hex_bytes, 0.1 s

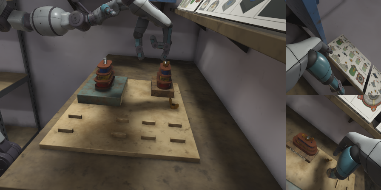R 42 151 625, 0 100 0, 100 0 9, 31, tips 21 23 153, 21 95 155, 8 54 93. L -74 29 921, 70 -8 -71, -65 34 -68, 119, tips 21 13 152, 30 -130 154, 6 -130 154. Camera 350, 3 43 90, 100 -7 0

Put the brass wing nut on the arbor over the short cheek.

78D8BB8AD7F07FE7B6D877FF8228008007D7800800800800800800801800800800000800800800800800800800800800
